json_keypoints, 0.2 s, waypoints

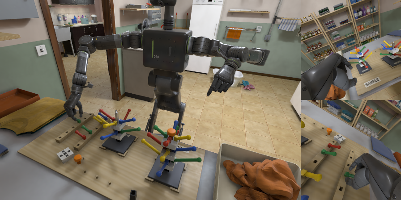R 518 -343 71, 1 18 -98, 100 -7 0, 13, tips 15 27 124, 15 66 126, 6 43 74, -10 40 66, -21 39 59. L 355 332 312, 24 -34 -91, -97 1 -26, 18, tips 15 -24 124, 16 -70 125, 6 -44 74, -10 -40 66, -22 -39 60. Base. Camera 1057 340 644, -80 -34 -50, -40 92 2
{"right": {"points": [516.8, -364.4, 188.9, 501.7, -342.2, 70.8, 534.4, -344.4, 70.8], "thumb": [14.7, 26.6, 124.1], "index": [15.3, 65.5, 125.9], "middle": [6.4, 43.3, 74.3], "ring": [-9.6, 40.5, 66.0], "little": [-21.3, 39.1, 59.5]}, "left": {"points": [326.1, 372.6, 421.0, 336.7, 331.7, 307.1, 373.5, 331.5, 317.0], "thumb": [15.1, -23.8, 124.0], "index": [15.6, -69.9, 125.3], "middle": [6.0, -43.8, 74.1], "ring": [-9.7, -40.4, 65.9], "little": [-21.6, -39.1, 59.9]}, "base": [0.0, 0.0, 0.000]}

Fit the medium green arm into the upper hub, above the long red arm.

{"right": {"points": [518.5, -365.0, 180.1, 505.3, -342.0, 62.3, 532.5, -343.9, 62.1], "thumb": [14.7, 30.6, 124.1], "index": [15.3, 59.1, 124.8], "middle": [6.4, 43.6, 74.2], "ring": [-9.6, 40.5, 66.2], "little": [-20.8, 39.0, 58.6]}, "left": {"points": [326.2, 372.6, 420.9, 337.2, 331.7, 307.1, 373.5, 331.5, 316.9], "thumb": [15.1, -23.9, 124.0], "index": [15.5, -69.5, 125.2], "middle": [5.9, -43.9, 74.3], "ring": [-9.7, -40.5, 65.9], "little": [-21.1, -39.1, 59.3]}, "base": [-0.2, 0.0, 0.000]}
